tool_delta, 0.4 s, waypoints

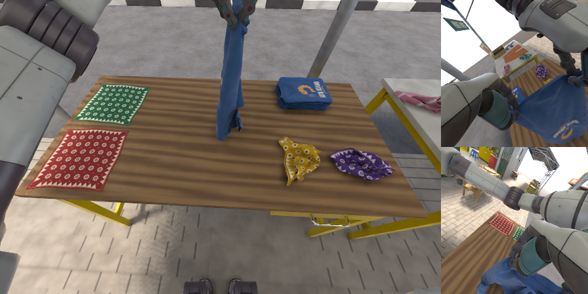R 37 147 431, 0 100 0, -100 0 4, 0, tips 22 50 152, 30 69 154, 6 68 153. L 42 147 611, 0 100 1, -100 0 5, 0, tips 23 -51 151, 30 -71 154, 5 -69 153. Base. Head 0 56. Camera 1407, 0 83 56, 100 0 0

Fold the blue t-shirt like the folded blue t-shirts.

R506457469501500501500t502522491i499483493m500494497 L505455468499500500500t502481492i499516494m501505498 B500500500
